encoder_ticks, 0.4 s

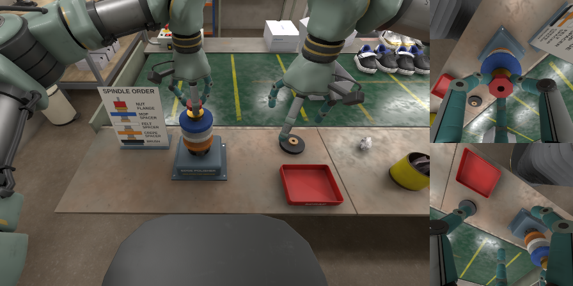R joints 105 41 -83 113 -117 125 120, 431 -183 1081, 0 0 -100, -1 100 0, 114, tips 0 -65 146, 56 33 146, -56 33 146. L joints 101 19 -84 89 -123 123 100, 510 56 1061, 0 0 -100, 32 95 0, 36, tips 0 25 145, 23 -14 146, -22 -13 145. Torso joints 354. Base. Head 0 50. Camera 104 -1 1384, 64 0 -77, 0 -100 0
3247,2518,1102,3335,716,3476,3408,114,0,-65,146,56,33,146,-56,33,146,3198,2263,1092,3062,649,3453,3183,36,0,25,145,23,-14,146,-22,-13,145,354,0,0,2048,2048,2617

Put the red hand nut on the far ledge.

3247,2517,1102,3335,716,3476,3408,114,0,-65,146,56,32,146,-56,32,146,3165,2258,1141,3063,579,3517,3607,22,0,-5,128,-16,7,117,13,8,119,354,0,0,2048,2048,2616
